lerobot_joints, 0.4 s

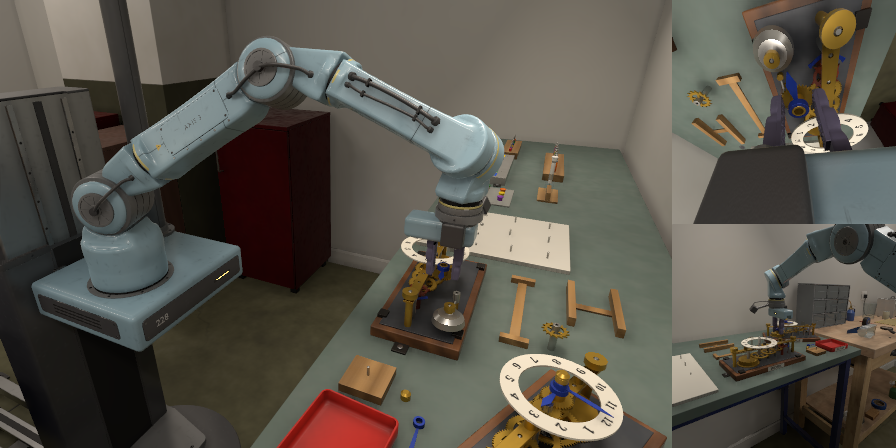R joints -19 50 -23 66 -4 79 65, 696 87 113, 1 -1 -100, -100 1 -1, 28. Torso joints 533. Base. Camera 781 -530 461, -39 83 -41, 91 42 0
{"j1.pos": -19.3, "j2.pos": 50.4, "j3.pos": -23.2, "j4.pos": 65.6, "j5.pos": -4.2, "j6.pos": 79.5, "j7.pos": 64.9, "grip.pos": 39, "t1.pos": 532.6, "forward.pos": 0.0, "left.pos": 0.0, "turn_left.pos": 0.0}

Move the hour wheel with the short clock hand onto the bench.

{"j1.pos": -10.2, "j2.pos": 56.6, "j3.pos": -21.9, "j4.pos": 60.5, "j5.pos": -2.8, "j6.pos": 77.5, "j7.pos": 58.5, "grip.pos": 0, "t1.pos": 532.6, "forward.pos": 0.0, "left.pos": 0.0, "turn_left.pos": 0.0}
